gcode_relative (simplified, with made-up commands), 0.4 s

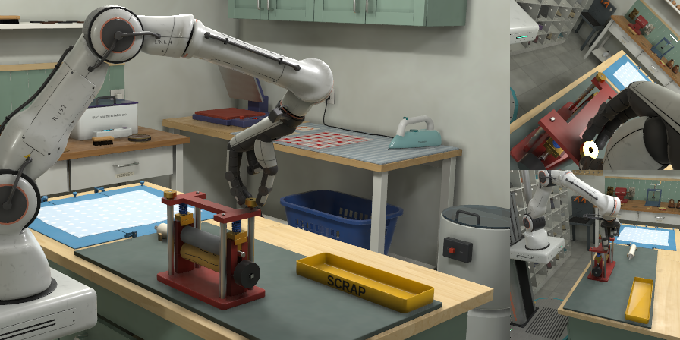R 576 -111 243, 3 1 -100, -21 98 0, 20, tips 21 45 176, 34 86 178, 9 87 178, -14 61 79, -31 59 72. Base. Camera -561 -1324 660, 67 71 -21, 73 -68 1

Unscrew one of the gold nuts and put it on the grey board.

G91 G1 X0.1 Y0.8 Z3.4 A0.3 B-0.1 C1.0 S4.9
